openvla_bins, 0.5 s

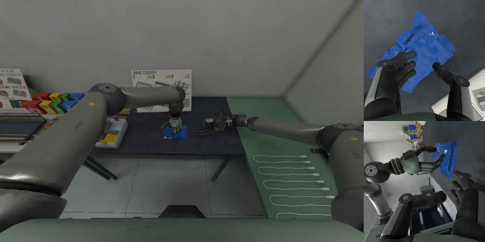R 102 25 714, -98 13 17, 21 65 73, 21, tips 0 27 111, 23 66 147, 0 66 147, -23 65 147. L -60 50 810, -13 54 83, -65 -68 34, 35, tips 0 27 145, 23 -25 147, 0 -26 146, -23 -25 146. Base. Head 0 49. Camera 1430, 0 -66 -76

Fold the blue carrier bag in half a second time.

128 128 128 128 128 128 42 128 128 128 128 128 128 128 128 128 128 128 128 128 130 130 128 128 128 72 128 128 128 128 128 128 128 128 128 128 127 128 128 128 128 128 128
